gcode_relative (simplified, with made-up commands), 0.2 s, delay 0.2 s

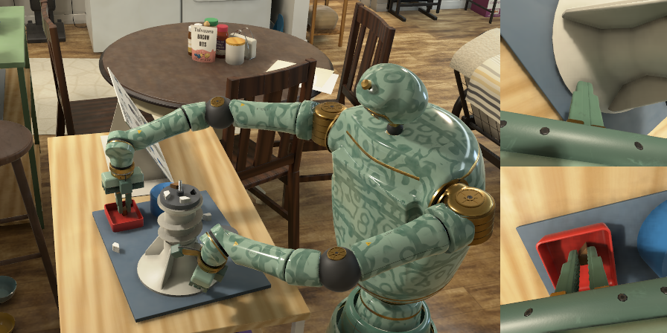R 579 -548 40, 0 -1 -100, -99 13 0, 13. L 541 -155 37, 0 -44 -90, -74 -61 30, 0. Base. Camera 1144 952 1126, -48 -72 -51, -85 53 5

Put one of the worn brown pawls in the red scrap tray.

T1 G91 G1 X0.3 Y-0.1 Z-0.4 A0.0 B0.0 C0.0 S25.9
